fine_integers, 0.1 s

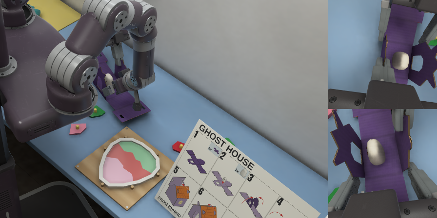R 359 50 48, 1 62 -79, 100 -2 0, 94. L 404 123 93, -2 -49 -87, -100 2 1, 2. Base. Camera -377 -1076 1419, 44 52 -74, 82 -56 10
35876,5002,4842,-18548,-18225,-6420,9400,40364,12308,9280,19055,-19494,4958,162,0,0,0

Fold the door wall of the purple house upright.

35797,4909,4040,-18483,-18022,-6675,9400,40339,12294,9250,19035,-19522,4952,0,5,-18,-2
